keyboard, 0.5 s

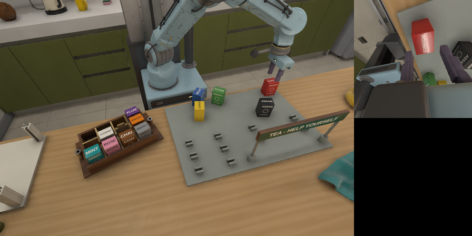R 373 448 672, -1 100 0, 18 0 -98, 45. Base. Camera 555, -4 72 69, 100 6 0

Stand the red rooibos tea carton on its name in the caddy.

> d1 f4
